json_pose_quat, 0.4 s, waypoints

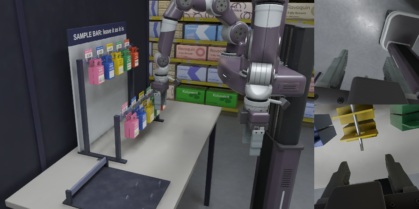R 408 -109 1002, 1 0 -100, -36 -93 0, 66. L 136 420 1069, 0 0 -100, 0 -100 0, 66. Base. Camera 416 1184 1480, 1 -94 -35, -100 -1 1
{"right": {"position": [0.408, -0.109, 1.002], "rotation": [0.000, 0.984, -0.181, 0.004], "gripper": 0.066}, "left": {"position": [0.136, 0.420, 1.069], "rotation": [0.001, 1.000, 0.000, -0.002], "gripper": 0.066}, "base": [0.000, 0.000, 0.000]}

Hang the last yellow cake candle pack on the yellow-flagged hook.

{"right": {"position": [0.353, -0.088, 1.046], "rotation": [0.002, 0.984, -0.180, 0.001], "gripper": 0.094}, "left": {"position": [0.135, 0.420, 1.069]}}
